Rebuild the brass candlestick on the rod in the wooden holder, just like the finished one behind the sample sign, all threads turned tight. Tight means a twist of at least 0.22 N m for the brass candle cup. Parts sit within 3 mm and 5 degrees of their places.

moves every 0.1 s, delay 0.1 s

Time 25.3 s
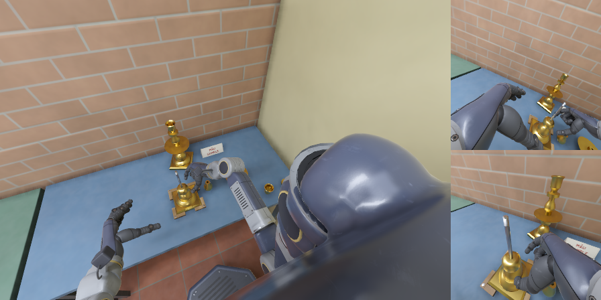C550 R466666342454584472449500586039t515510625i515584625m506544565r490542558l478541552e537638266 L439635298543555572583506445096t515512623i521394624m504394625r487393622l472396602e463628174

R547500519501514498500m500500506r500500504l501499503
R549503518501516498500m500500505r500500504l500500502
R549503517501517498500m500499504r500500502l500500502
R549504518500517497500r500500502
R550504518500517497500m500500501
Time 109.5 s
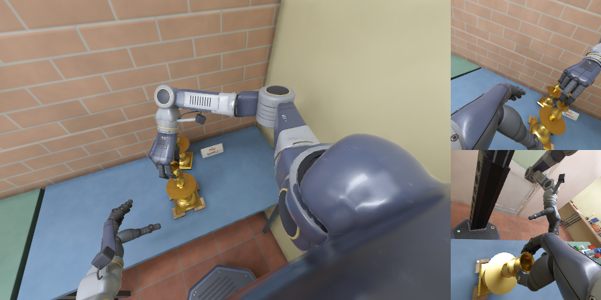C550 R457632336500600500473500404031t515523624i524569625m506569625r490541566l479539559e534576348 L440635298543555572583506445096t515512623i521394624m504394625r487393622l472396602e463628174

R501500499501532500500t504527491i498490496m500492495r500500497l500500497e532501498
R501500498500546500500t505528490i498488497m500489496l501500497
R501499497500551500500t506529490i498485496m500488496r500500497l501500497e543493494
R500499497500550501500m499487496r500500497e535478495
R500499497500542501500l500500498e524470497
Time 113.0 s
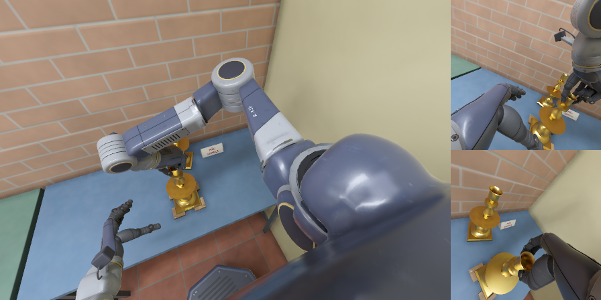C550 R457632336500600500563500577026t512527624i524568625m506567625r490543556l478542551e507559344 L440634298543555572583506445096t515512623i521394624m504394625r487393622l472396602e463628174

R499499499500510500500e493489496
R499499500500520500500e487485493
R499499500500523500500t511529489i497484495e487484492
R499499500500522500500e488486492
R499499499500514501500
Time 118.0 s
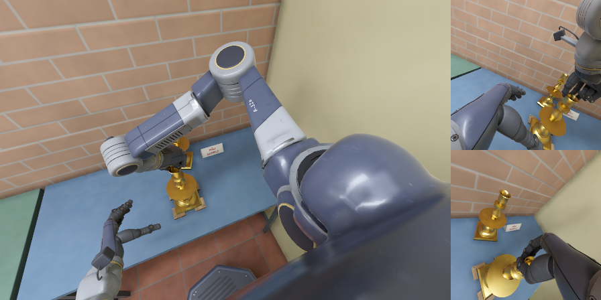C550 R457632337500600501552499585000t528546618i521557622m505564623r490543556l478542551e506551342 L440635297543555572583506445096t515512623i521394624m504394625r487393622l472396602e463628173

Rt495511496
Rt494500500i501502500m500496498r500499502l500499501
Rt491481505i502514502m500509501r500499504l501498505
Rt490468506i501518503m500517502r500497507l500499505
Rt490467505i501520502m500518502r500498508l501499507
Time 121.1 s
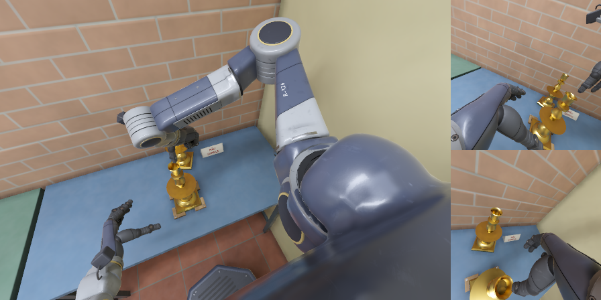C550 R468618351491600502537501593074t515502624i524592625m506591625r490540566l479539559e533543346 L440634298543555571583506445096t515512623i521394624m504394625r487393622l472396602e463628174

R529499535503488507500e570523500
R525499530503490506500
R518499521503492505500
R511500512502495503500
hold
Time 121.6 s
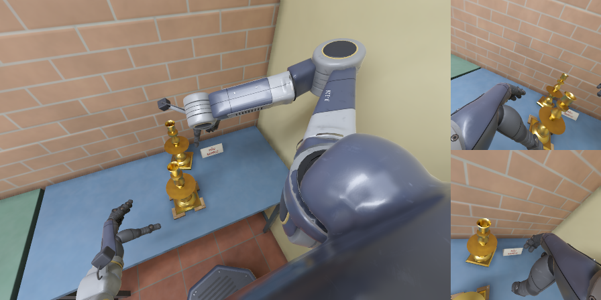C550 R479619365480598504520500598074t515502624i524592625m506591625r490540566l479539559e558549344 L439635298543555572583506445096t515512623i521394624m504394625r487393622l472396602e462628174

hold
hold
R500499499
hold
hold
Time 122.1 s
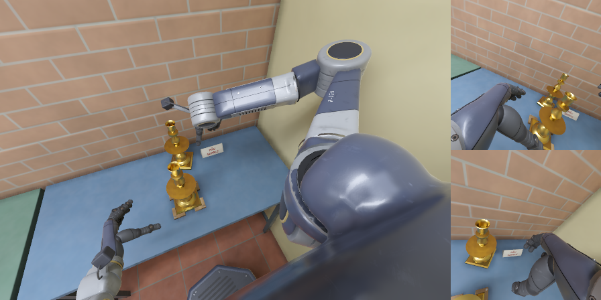C550 R480619366480598504520500598074t515502624i524592625m506591625r490540566l479539559e561550343 L439635298543555571583506445096t515512623i521394624m504394625r487393622l472396602e462628174

hold
hold
hold
hold
hold
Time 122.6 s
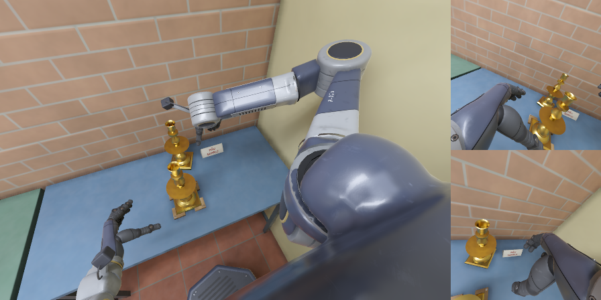C550 R480619366480598504520500598074t515502624i524592625m506591625r490540566l479539559e560550343 L439635298543555572583506445096t515512623i521394624m504394625r487393622l472396602e462628174

done
